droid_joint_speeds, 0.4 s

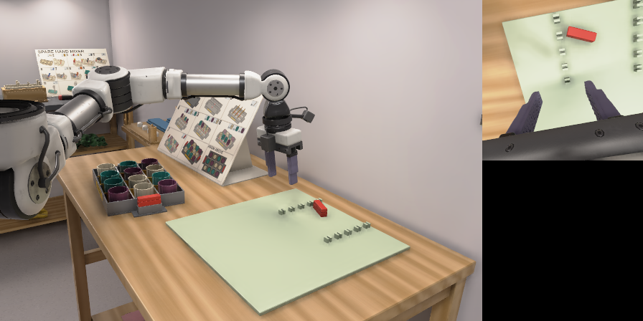R joints -53 102 90 86 80 82 -36, 832 87 107, 14 -5 -99, 6 -100 6, 65. Torso joints 578. Base. Camera 218 -647 467, 53 79 -32, 84 -55 3

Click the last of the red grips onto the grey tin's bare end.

[0.45, -0.08, 0.03, -0.57, 0.08, -0.02, 0.82, 0.41, 0.000, 0.000, 0.000, 0.000]
